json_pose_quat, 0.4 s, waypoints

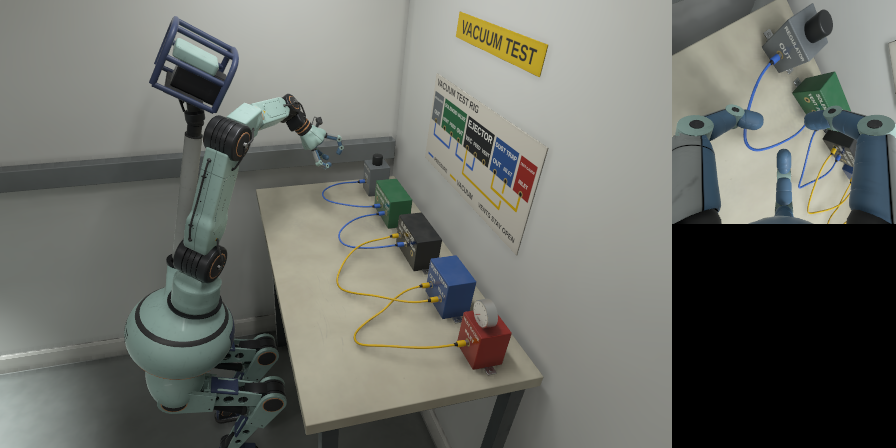R 458 310 181, 64 -6 -77, 31 -90 32, 50, tips 0 -33 134, 28 16 133, -29 17 133. Base. Camera 75 -1175 911, 22 81 -55, 97 -25 2
{"arm": {"position": [0.458, 0.310, 0.181], "rotation": [0.105, 0.918, 0.203, 0.322], "gripper": 0.050, "thumb": [0.000, -0.033, 0.134], "index": [0.028, 0.016, 0.133], "middle": [-0.029, 0.017, 0.133]}, "base": [0.000, 0.000, 0.000]}

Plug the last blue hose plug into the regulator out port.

{"done": true}
